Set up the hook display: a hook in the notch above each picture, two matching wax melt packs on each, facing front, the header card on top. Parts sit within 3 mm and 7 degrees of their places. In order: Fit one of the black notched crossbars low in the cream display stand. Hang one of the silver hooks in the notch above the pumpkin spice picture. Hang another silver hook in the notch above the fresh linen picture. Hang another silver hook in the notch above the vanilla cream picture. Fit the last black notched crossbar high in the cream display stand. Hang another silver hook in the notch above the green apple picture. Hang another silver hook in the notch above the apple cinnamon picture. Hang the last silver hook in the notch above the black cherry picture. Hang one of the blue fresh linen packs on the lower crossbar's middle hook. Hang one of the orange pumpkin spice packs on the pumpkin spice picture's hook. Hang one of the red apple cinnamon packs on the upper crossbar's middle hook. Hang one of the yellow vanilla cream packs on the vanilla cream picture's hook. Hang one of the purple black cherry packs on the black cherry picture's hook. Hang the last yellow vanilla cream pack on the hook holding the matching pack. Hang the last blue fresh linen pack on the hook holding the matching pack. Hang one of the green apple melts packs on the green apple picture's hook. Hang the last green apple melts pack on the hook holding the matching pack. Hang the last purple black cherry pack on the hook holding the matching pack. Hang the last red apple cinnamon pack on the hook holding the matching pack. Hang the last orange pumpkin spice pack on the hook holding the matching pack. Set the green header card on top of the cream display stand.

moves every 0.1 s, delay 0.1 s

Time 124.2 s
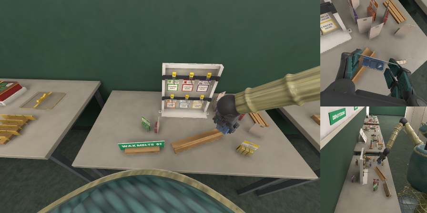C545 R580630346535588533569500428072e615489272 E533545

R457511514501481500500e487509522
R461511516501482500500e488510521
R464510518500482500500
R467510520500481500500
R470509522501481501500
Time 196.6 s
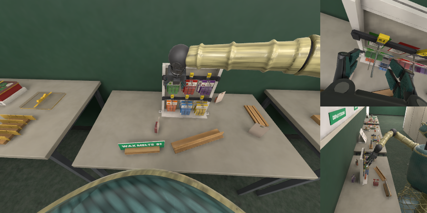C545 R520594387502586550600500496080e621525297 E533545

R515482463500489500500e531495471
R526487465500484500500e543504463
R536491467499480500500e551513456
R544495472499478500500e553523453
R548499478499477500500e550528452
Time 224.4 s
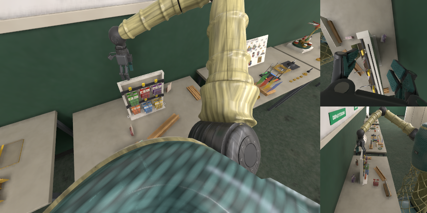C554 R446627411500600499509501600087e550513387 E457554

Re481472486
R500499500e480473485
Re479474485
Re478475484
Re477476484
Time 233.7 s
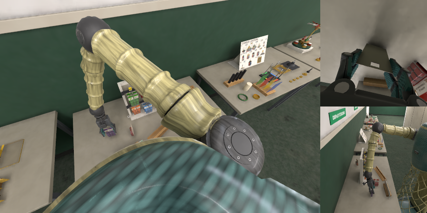C554 R401715346508597476594500534072e445548362 E457554

Re519511521
Re520514522
R500501499e521515522
Re523515522
Re524518522
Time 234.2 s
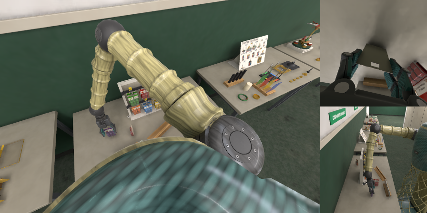C554 R401715346508597476594500534072e456555373 E457554

Re525521522
R500501499e525523521
R500501499499500500500e526524520
Re527526519
Re530528519
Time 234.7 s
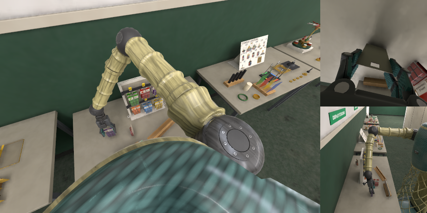C554 R401715346508597476594501534072e470566384 E457554

Re527529517
hold
hold
hold
R500501499500500500512
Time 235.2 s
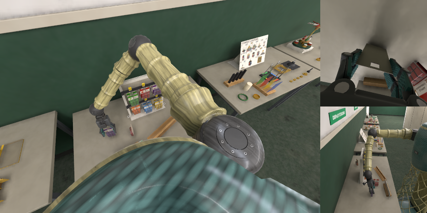C554 R401715347508597476594501534072e477573388 E457554

hold
hold
hold
R499499500501500500500e502501502
R499500500507500502500e493489496
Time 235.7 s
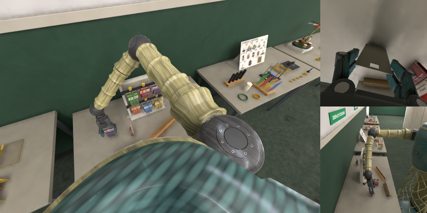C554 R402715346508597476594501534084e477573388 E457554

R500502500514500505500
R500501499519500506500e465463478
R500501499521500507500
R500502500522500508500e456471466
R501503501523500507500
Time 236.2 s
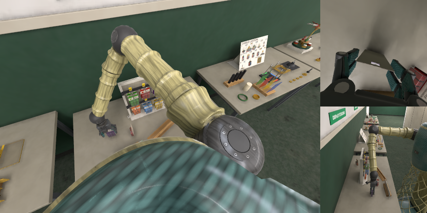C554 R401717347497600506594500534084e463561380 E457554

R500502501522500507500e474499479
R499501500517500506500
R499501499511500504500
R500501500505500502500
hold
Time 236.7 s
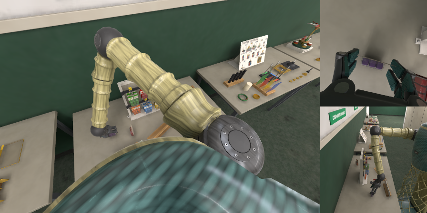C554 R401717346487593535594500534084e451559369 E457554

hold
hold
R499500499500501500500
R498501498500501500485
R499501498500501500500
hold
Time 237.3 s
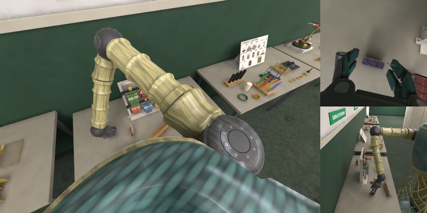C554 R401718346487593535594501533080e450559369 E457554

hold
R500498500
R501489501
R503478502
R511469506501499500500
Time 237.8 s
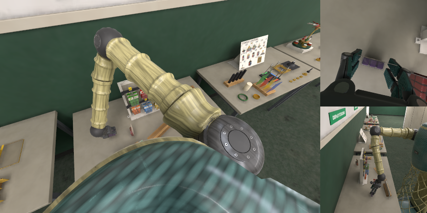C554 R401715346487593535595501532072e452555369 E457554

R520466510
R528465515501499500500
R532465517501498500500
R534465517
R536465517500498500500
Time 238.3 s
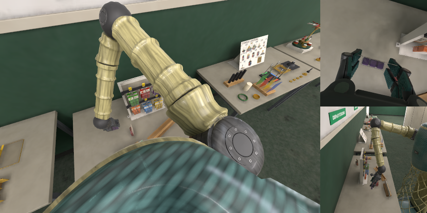C554 R414696353486592536594501535072e467536376 E457554

R538467517501498500500
R539468517e539466507
R540471516501499499500
R541472514
R544476513500499500500
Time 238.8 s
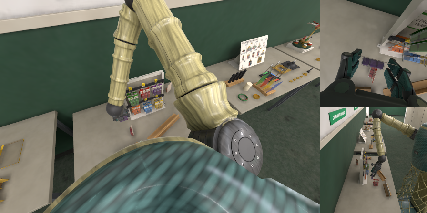C554 R434679362484592537593501538072e486521380 E457554

R547481513500499500500e550480507
R549485514e550483506
R548487515e551486505
R548489516501499499500e553488503
R548491518e554490501
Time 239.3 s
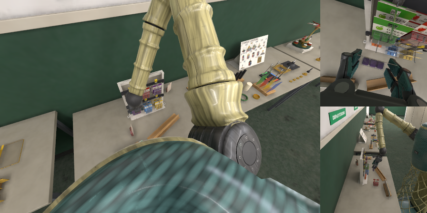C554 R462669370483592537592501540072e522509385 E457554

R548492520501500500500e555490498
R548492521501500500500e555489494
R547493521e554489491
R546493522501499500500e554491489
R543493521e561498488
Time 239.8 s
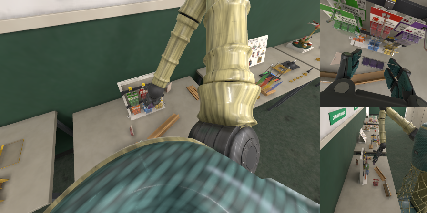C554 R486665380482591537591501541072e548505382 E457554

R538495520e553499487
R526498521e528497490
R513499521501500499500e509496494
R502500518e501499499
R496500513e500503502
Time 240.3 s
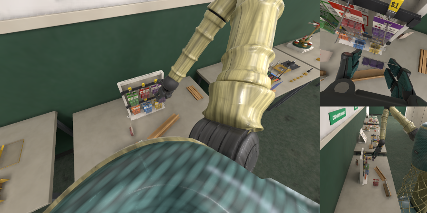C554 R503663392481591538591501542072e570504376 E457554

R496499507e500503502
Re499501501
hold
hold
hold
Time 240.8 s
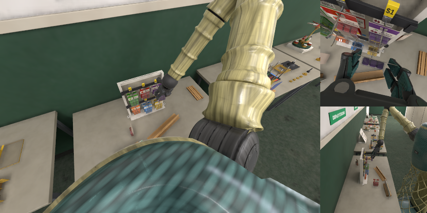C554 R503663396482591538591500542072e570504377 E457554

hold
R498501505
R495502511501500500500
R493503513e494505504
R493504512502500501500e496506505
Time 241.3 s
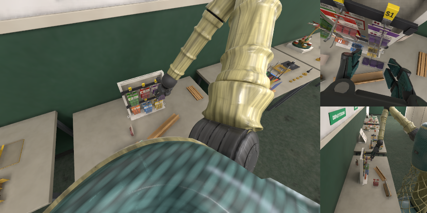C554 R501664399482590539591500542072e569506378 E457554

R493503514504500502500e503511505
R493502515505500502500e510515506
R495503512504500502500e515517506
R496503507503500502500e516517505
R498502503e511511502
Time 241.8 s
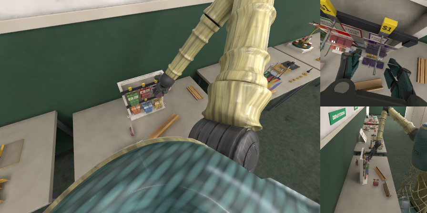C554 R498666406480587544591500542072e571511381 E457554

Re505504500
hold
hold
hold
hold
